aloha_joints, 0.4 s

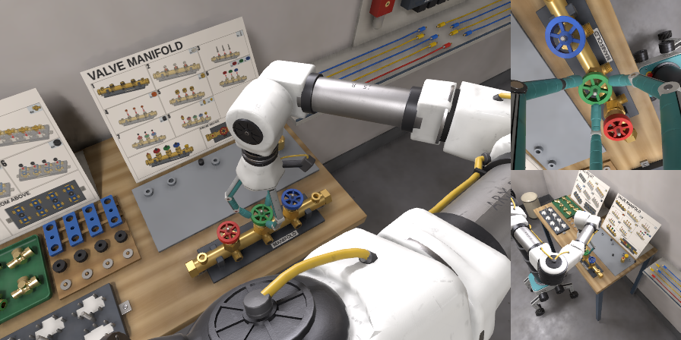R joints 52 80 -67 121 -104 81 92, 348 -325 112, 0 0 -100, -63 77 0, 41, tips 0 -28 199, 23 13 199, -23 14 199. Torso joints 512. Base. Camera 10 -193 769, 55 -20 -81, -38 -92 -3
[0.902, 1.391, -1.170, 2.112, -1.807, 1.407, 1.600, 0.24, 0.000, -0.028, 0.199, 0.023, 0.013, 0.199, -0.023, 0.014, 0.199, 0.512, 0.000, 0.000, 0.000]

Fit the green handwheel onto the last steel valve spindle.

[0.902, 1.386, -1.170, 2.109, -1.809, 1.413, 1.616, 0.23, 0.000, -0.029, 0.199, 0.023, 0.013, 0.200, -0.024, 0.014, 0.199, 0.512, 0.000, 0.000, 0.000]
